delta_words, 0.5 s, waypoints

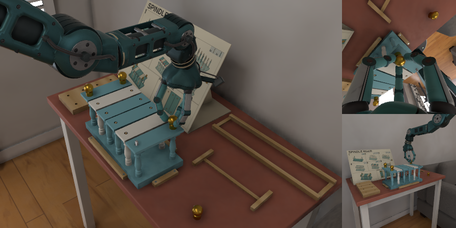R 15 598 743, -18 96 -23, -57 -29 -77, 23, tips 0 -17 151, 19 11 152, -17 10 153. Base. Camera 763, 1 62 78, 100 -1 0

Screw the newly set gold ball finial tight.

R up 25 near 1 tipaway 0 open 20t500487500i510506500m489506500 B500500500
